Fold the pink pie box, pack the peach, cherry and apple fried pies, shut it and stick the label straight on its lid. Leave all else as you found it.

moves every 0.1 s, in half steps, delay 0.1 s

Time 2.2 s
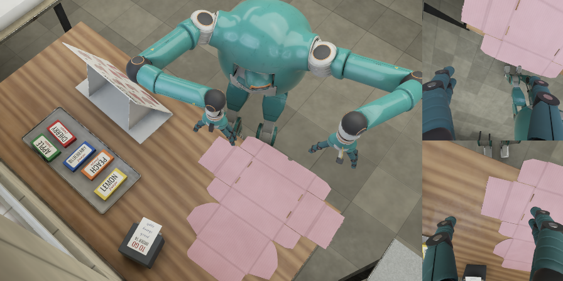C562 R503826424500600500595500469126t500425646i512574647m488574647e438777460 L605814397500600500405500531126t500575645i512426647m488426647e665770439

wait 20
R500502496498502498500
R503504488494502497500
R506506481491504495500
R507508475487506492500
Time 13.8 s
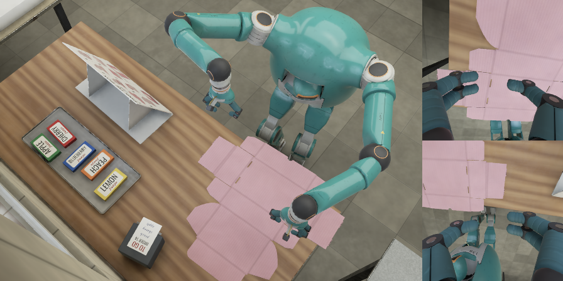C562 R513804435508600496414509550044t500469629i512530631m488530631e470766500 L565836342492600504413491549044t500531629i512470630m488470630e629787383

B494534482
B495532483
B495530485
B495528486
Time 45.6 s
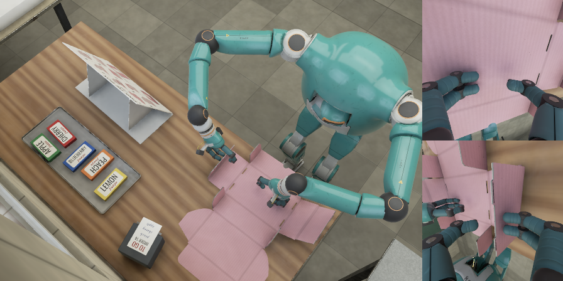C562 R515846407545582465435557550038t500469630i512524629m488525630e495790501 L553862381472594521426465558043t500531629i512471630m488471630e641802347

Ri500505501m500504501 Lm500488506
Ri500502500m500503501 Lm500488507
Rm500503501
Rm500502500 Li500489505m500487507
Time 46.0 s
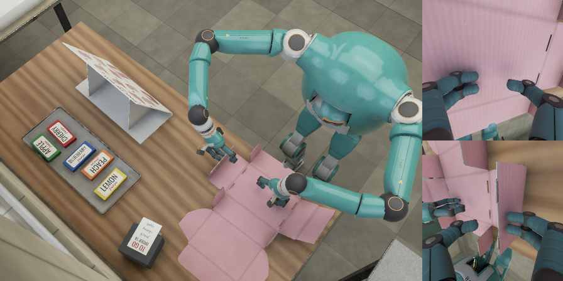C562 R516846407545582464435557550044t500469629i512530631m488529631e495790501 L553862381472594521426465558043t500531629i512471630m488471630e641802347

hold
hold
R480524512m500499499
R467546524502500498500e500510514
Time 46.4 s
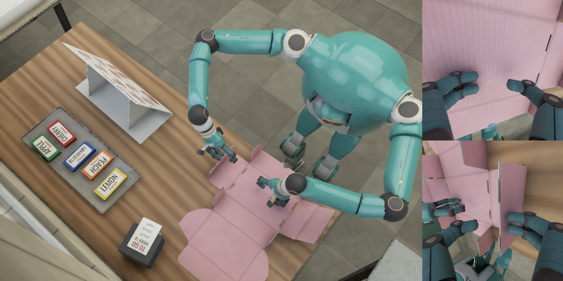C562 R516846407545582464435557550045t500469629i512530630m488531631e495790502 L553862381472594521427465558043t500531629i512470631m488471630e641802347

R477560519504500502500e500512504
R498558504505500505500 Li500489505
R515532490 Lm500487506
R523496481500500500500
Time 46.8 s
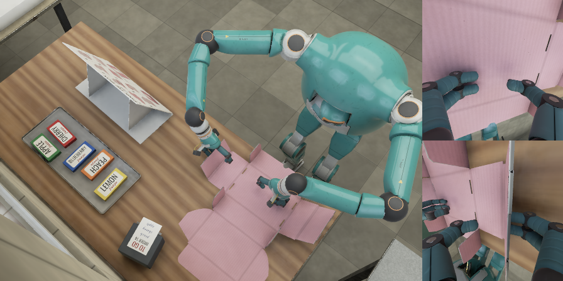C562 R512857411544583466434555551045t500469629i512530630m488530631e495793503 L553862381472594521427465558043t500531629i512470631m488471630e641802347

R525466477498500498500
R525448475498500498500 Lm500486506
R532444468500500500500m500497500
R539452461505500505500i500497500
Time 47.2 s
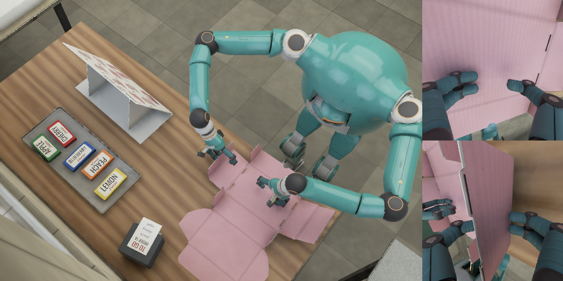C562 R516851408544583466435556551047t500469629i512532631m488533631e495791501 L553862381472594521427465558044t500531629i512470631m488470630e641802347

R548462456511500511500i500497500m500496500
R553472450516500518500i500497501
R557484449519500525500m500497501e513468413
R553496450519500525500e520468406 Le510516499
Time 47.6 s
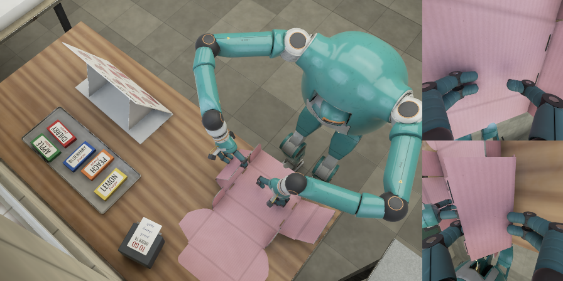C562 R526842401536589472430546555044t500469630i512529630m488530630e496786491 L553862381472594521427465558044t500531629i512470631m488470630e641802347

R532502466514500516500
R505506489
R469510520497500496500i500501501m500501501
R440514545490498487500i500502501
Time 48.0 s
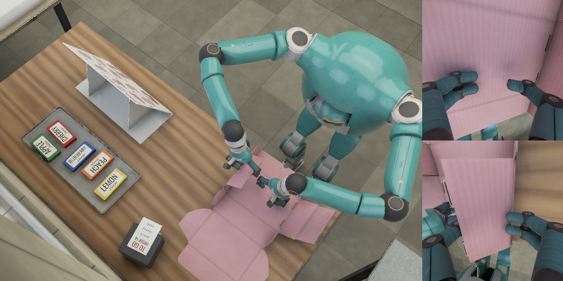C562 R532841395525595481425531559042t500468630i512528631m488527630e498782480 L553862381472594521427465558044t500531629i512470631m488470630e641801347

R427520555488500484500m500502501
R431514550490500487500i500501500m500502501 Li500490504
R456470531i500501499m500501500
R476422513502500502500
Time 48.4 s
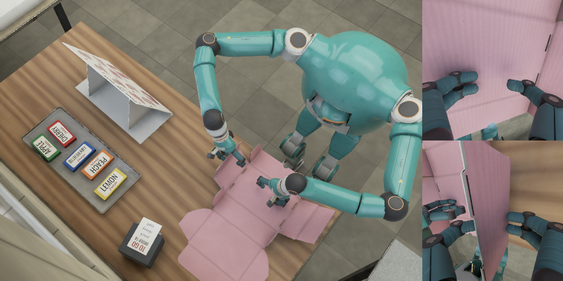C562 R520843405533591474428542556044t500469630i512530631m488529631e496785494 L553862381472594521426465558044t500531629i512470631m488470630e641801347

R495400507505500505500
R511408509508500503500m500500499e506454499 Lm500487507
R548436520506500499500e507464507
R587464531505500495500e506474519
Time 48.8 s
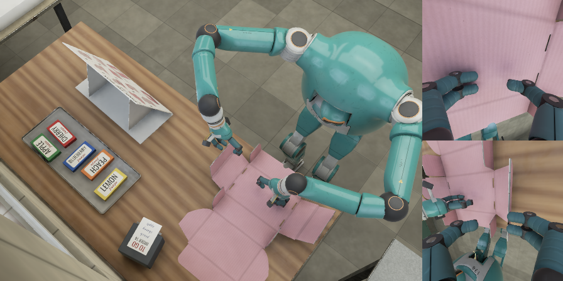C562 R518824409531592476428539557044t500469629i512530630m488530631e497777497 L553862381472594521427465558044t500531629i512470631m488470630e641801347

R606488539507500493500
R608498540507500491500
R602522541507500489500 Li500491505
R596546542509500489500
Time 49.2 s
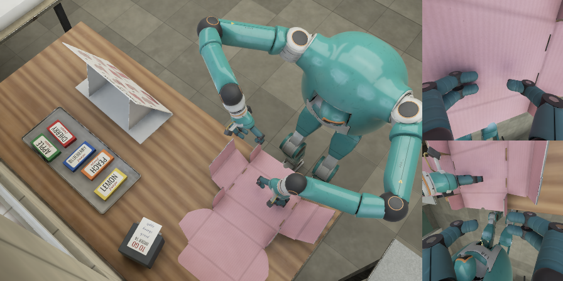C562 R540820418535592480429540559044t500469629i512530630m488530630e498773500 L553862381472594521427465558044t500531629i512470631m488470630e641801347

R590564541509500489500 Li500491504
R578574536509498491500e496518487
R552584521507498495500e495522479
R528592503504500497500
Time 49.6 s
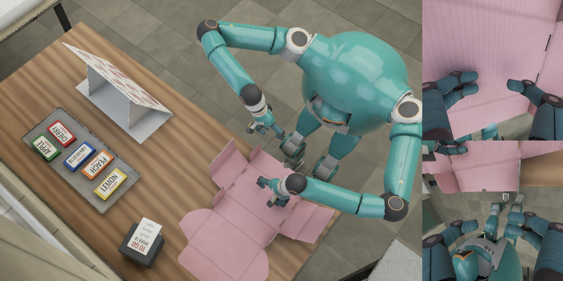C562 R559832428541590486432540561044t500469629i512530630m488530630e497776500 L553862381472594521427465558044t500531629i512470631m488470631e641801347

R511598493
R500592488
R497560492
R497520496
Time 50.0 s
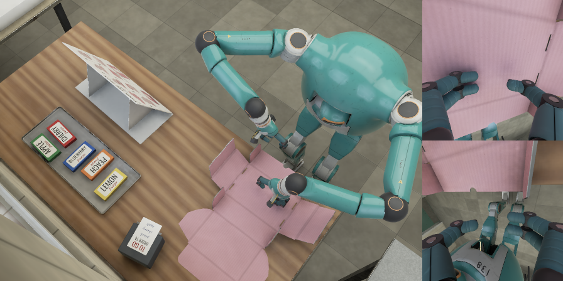C562 R563852428542590488432540562044t500469629i512530630m488530630e496785494 L553862381472594521427465558044t500531629i512470631m488470631e641801347

hold
Lm500486506
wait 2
R497504496
R495504495
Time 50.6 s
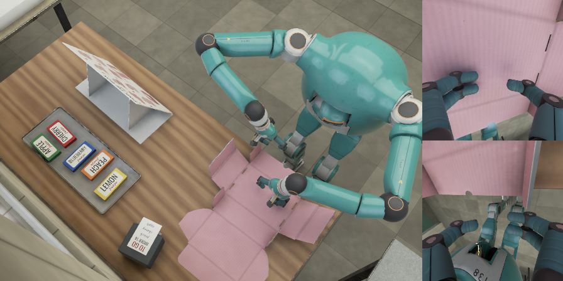C562 R563854427542590487432540562044t500469629i512530630m488530630e496786494 L553862381472594521427465558044t500531629i512470631m488470631e641801347

Lm500485506
hold
hold
R484496482
R470486466500498500500
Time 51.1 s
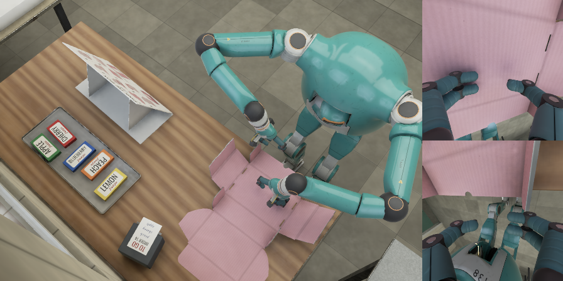C562 R563854427542590488433540562044t500469629i512530630m488530630e496786493 L553862381472594521427465558044t500531629i512470631m488470631e641801347

R468476462498498502500
R470468464
R467468462496500501500
R465470457496500501500
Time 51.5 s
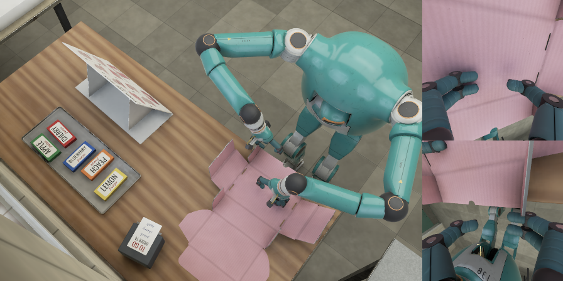C562 R558849421541590487432540561044t500469629i512530630m488530630e496785492 L553862381471594521427465558044t500531629i512469631m488470631e641801347

R464478453i500500501e505486478
R462486451e505490472 L504538500506500503500
R460494451e503502474
R462502453i500502502
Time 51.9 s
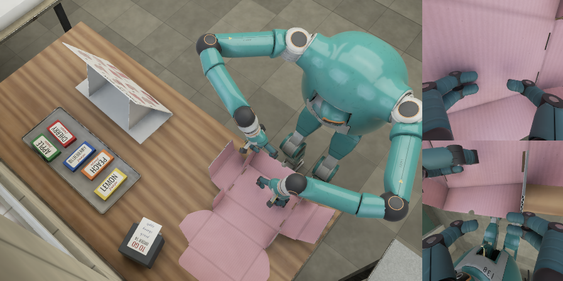C562 R551843413540590485432540561043t500469629i512528630m488530630e497782488 L553862381471593521427464558044t500531629i512469631m488470631e641801347

R464510453i500503502 Li500492503
R464516453i500504502
R467526456500498500500
R471532460i500505502
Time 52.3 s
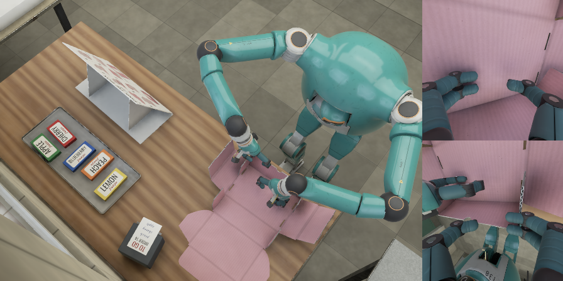C562 R543843402540590485432540561043t500469629i512528630m488530630e498785480 L553862381471593521427464558044t500531629i512469631m488470630e641801347

R481526473 Li500493504
R493516489i500506503
R504484500m500502502
R509450505i500507504
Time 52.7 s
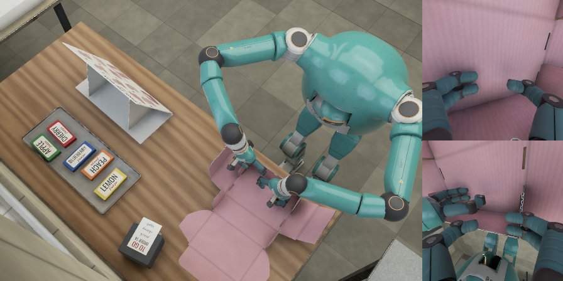C562 R541844398539591486431539561042t500469630i512527629m488529630e499786478 L553862381471593521427464558044t500531629i512470631m488470630e641801347

R499434494494500499500
R481440475492500503500i500500499m500500499
R453458444489500509500i500497498e509482479
R430472417484500512500e513490461
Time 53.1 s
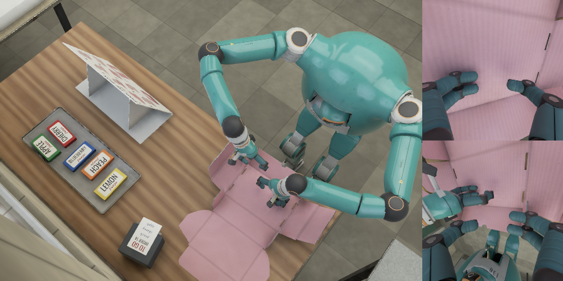C562 R540832397538591483431541559046t500469630i512534633m488530631e499781479 L553862381471593521427464558044t500531629i512470631m488470630e641801347

R417482407482500514500e516498452
R419490409482500516500e518502450
R419504409477500519500e518506456 Li500493504
R423526410475500521500
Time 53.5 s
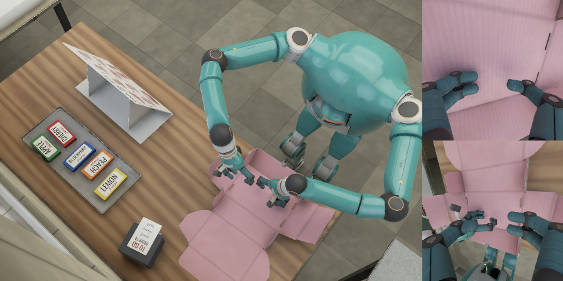C562 R525827378530591471426541554045t500469630i512531631m488530630e502780469 L553862381471593521427464558044t500531629i512470631m488470630e641801347

R423540410473500521500 Lm500484507
R428550414471500523500
R448566435477500519500
R469582460484502514500
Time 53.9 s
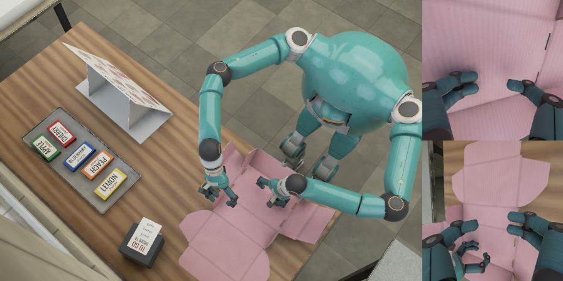C562 R509833358517587454420539546045t500469630i512531631m488530630e506786459 L553862381471593521427464558044t500531629i512470631m488470630e641801347

R486594480 Li500494504
R499594494496500503500
R502562498
hold
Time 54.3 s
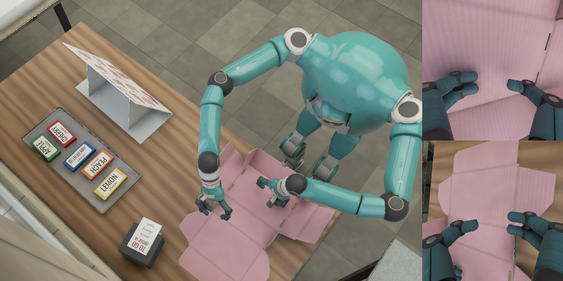C562 R506851353511584448418538543045t500469630i512531631m488530630e507796457 L553862381471593521427464558044t500531629i512470631m488470630e641801347

hold
hold
L504538502
R498506498 Lm500483507
hold
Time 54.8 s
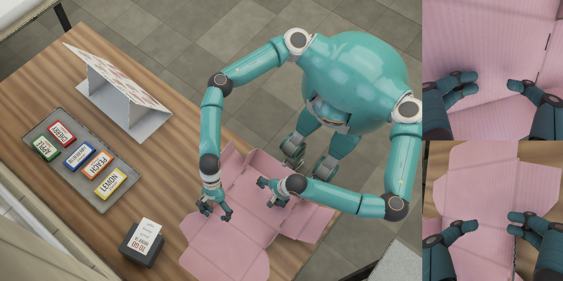C562 R506854353511584447418538543045t500469630i512531631m488530630e507797458 L553862381471593521427464558044t500531629i512470631m488470630e641801347

hold
hold
R508490513502496498500
R521476529504494499500
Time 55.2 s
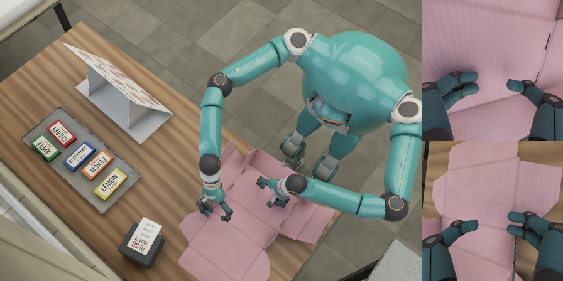C562 R506854354511584447418538543045t500469630i512531631m488530630e507797458 L553862381471593521427464558044t500531629i512470631m488470630e641801347

R524466533502496498500
R526468533502498496500
R530472536m500499500
R531476540502500498500e483472538
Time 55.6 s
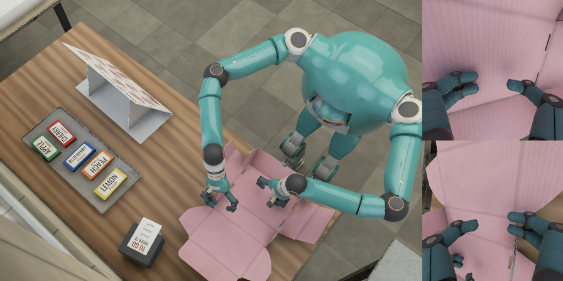C562 R511846361513585449417538541045t500469630i512531631m488531630e503792464 L553862381471593521427464558044t500531629i512470631m488470630e641801347

R533484544500500500500e484470544 Lm500482507
R534492547496502501500e484478548
R534502547494502503500
R534512547493500505500m500500501 L504538500
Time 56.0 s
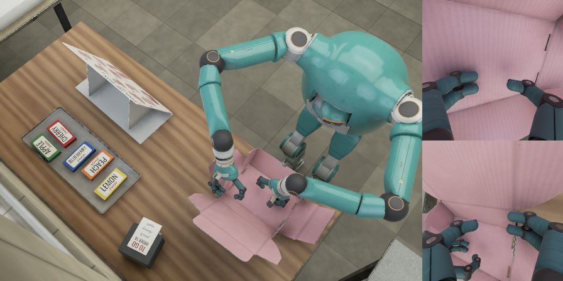C562 R518841370511583446416537540044t500469629i512531631m488529630e500786474 L553862381471593521427464558044t500531629i512470631m488470631e641801347

R535520545491500507500
R535528541489502507500m500502502 L504532500504500500500
R527536530492500503500 L511502495500496496500
R516538516496500500500m500505503 L517466490497494492500
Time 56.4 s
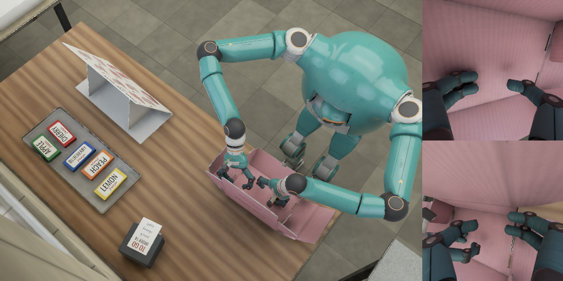C562 R525843380506580440414535537043t500469629i512531631m488526629e497785483 L553862381472594521426465558045t500531629i512469632m488469632e641801347

R505530507 L514428488493494491500i500498501
Rm500511506 L505402493493496491500i500504497m500503497
Rm500513507 L504398497495498491500i500505496m500513495
Rm500514507 L512404503499498492500m500515494
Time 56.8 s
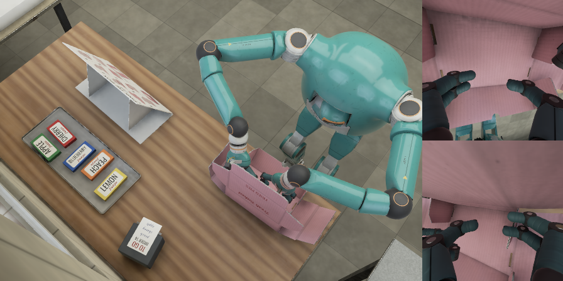C562 R527844381505579439413534537041t500469630i512531631m488523627e497786485 L556846379479597515422474556052t500531629i512467633m488457636e640792347

Rm500516507 L542430519511498495500i500502499
Rm500517507 L574460535524498503500e575488479
Rm500518507 L592484540532498506500i500501500e600504476
Rm500519507 L590500535532498506500
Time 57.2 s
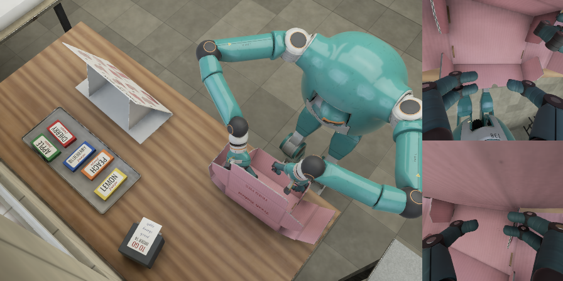C562 R527844381506579439413534536042t500469630i512531631m488524628e497786485 L568832385478595524421468552044t500531629i512469631m488469631e647785345

Rm500519507 L561528516526500501500
Rm500520507 L527550491516500498500
Rm500520506 L499550476
R496528501 L482534468
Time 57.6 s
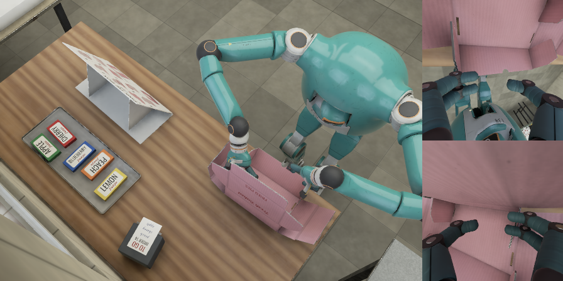C562 R527844381505579439413534536043t500469629i512531631m488527629e497786485 L579838387477589538421460546044t500531629i512470631m488469631e663790343

Rm500521506 L472522464496502501500
Rm500520506 L470524462493502505500
Rm500520506 L470530464487500510500i500495503
L472534466480500518500i500493504
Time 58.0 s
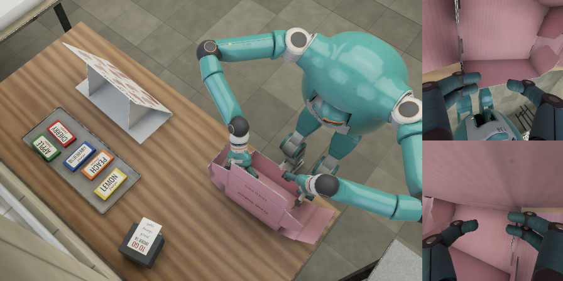C562 R527843381505579439413534536044t500469629i512531631m488529630e497785485 L574840380475591534422460549042t500531629i512475628m488469631e661791343

L471534470475500521500i500492504
Rm500521506 L473536472475500519500i500491504
L473536472482500516500
Rm500521506 L475534473488500513500i500499500e502512500
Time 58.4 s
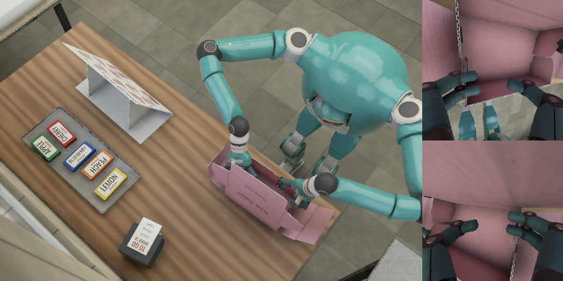C562 R527843381505579439413534536044t500469629i512531631m488529630e497785485 L568844373464592516427461557042t500531629i512468632m488475627e661792343

L472538468493500511500i500502499m500493505e500514500
L472542468495500509500i500503498m500491506
L480540479m500490507
Lm500488508
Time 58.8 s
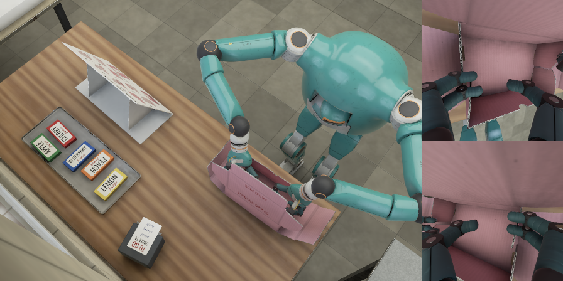C562 R528843381505579439413534536045t500469629i512531631m488530631e497785485 L563846366459591509429462559040t500531629i512469630m488477626e659792343

Li500500501m500486509
L498528500m500485509
R492526501 Lm500483509
R495490505m500519505 Lm500482509
R496450516503502492500 Lm500481508
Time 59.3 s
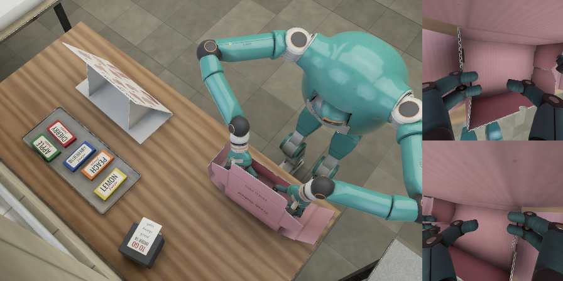C562 R527843381505579439413534536045t500469629i512531631m488531631e497785485 L563846366459591509429462559041t500531629i512470630m488476628e659793343

R489426539514502482500m500512502 Lm500481507
R481420570528502469500m500494498 Li500498502m500482506
R475430588535502462500m500485496 Li500497502m500482506
R464440592533502458500m500484495e503474555 Li500497502m500482506e510514499
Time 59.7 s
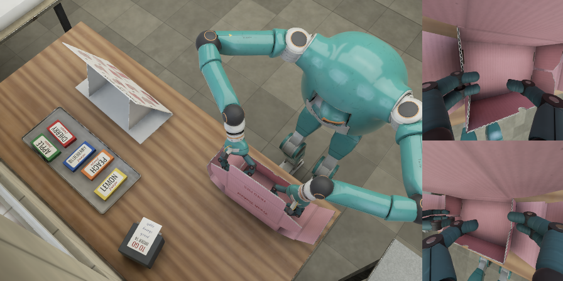C562 R525830391514585449418539542053t500469630i512531631m488546636e497778492 L562846366458591509429462560041t500531629i512472630m488472631e659792343

R440464589520498456500e502494567 Li500497502
R417490584501496456500e501516575 Li500496502m500481505
R406524577489496456500e501532571
R411552566483496460500 Li500496502m500481505
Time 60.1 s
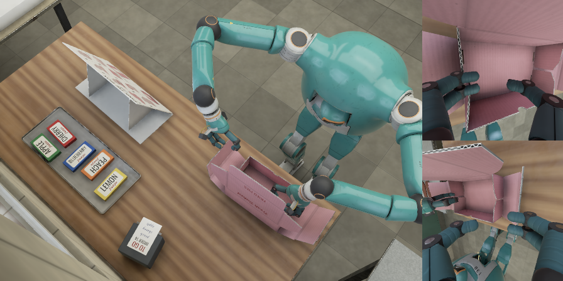C562 R514821410540583461432555548045t500469629i512531631m488531631e497777507 L562846366458590509430462560042t500531629i512472630m488472631e659792343

R434576542482498466500
R461592519482500469500
R495604495483500476500 Li500496502
R515602478486500482500 Lm500481504
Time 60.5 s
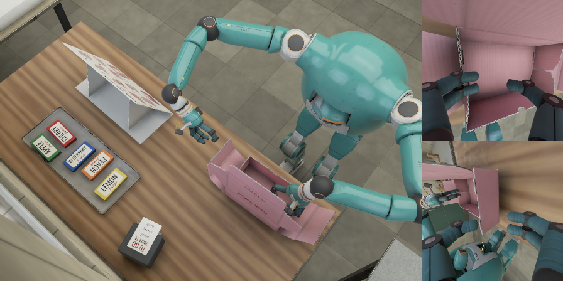C562 R500835420561563452450578539045t500469629i512531631m488531631e496787514 L562846366458591509429462560043t500531629i512471631m488471631e659792343

R517562480493500491500
R505524491
hold
R500502498 Lm500483504
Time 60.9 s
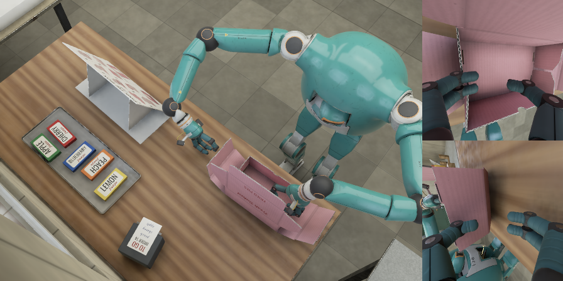C562 R502848417566554448457584533045t500469629i512531631m488531631e496796511 L562846366458591509429462560044t500531629i512471631m488469631e659792343

R502502496
R516510482 Li500496501m500484504
R532518468500498500500
R541522463e497508475
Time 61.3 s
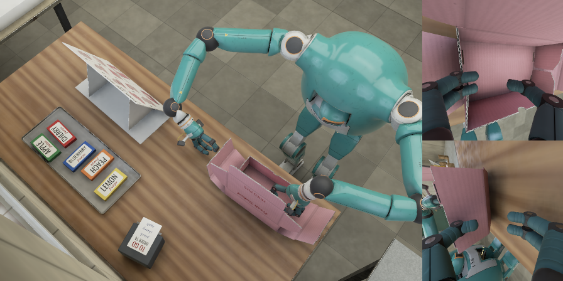C562 R503849415566555448457584533045t500469629i512531631m488531631e496797510 L562846366458591508429462560044t500531629i512470631m488469631e659792343

R541518463
R543506461502500502500 Lm500485504
R543494461503500504500
R543484461505500505500
